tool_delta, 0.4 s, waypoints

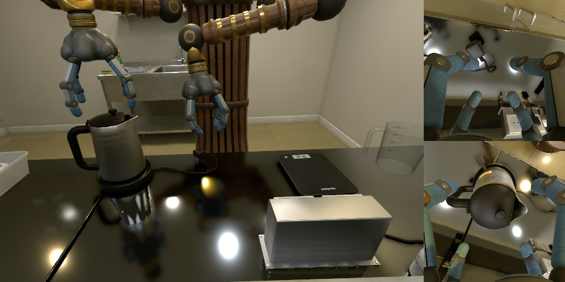R -313 162 585, 0 100 0, 94 0 -34, 161, tips 0 -90 179, 90 0 179, 0 90 179, -90 0 179. L -24 294 664, 14 97 -19, 56 8 82, 77, tips 0 49 179, 48 0 179, 0 -48 179, -48 0 179. Camera 431, -2 47 88, 100 4 0

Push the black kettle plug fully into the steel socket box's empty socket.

R501499500500500500501t500500500i500500500m500500500r500500500 L552491532501497531501t500500500i501500500m500500500r499500500
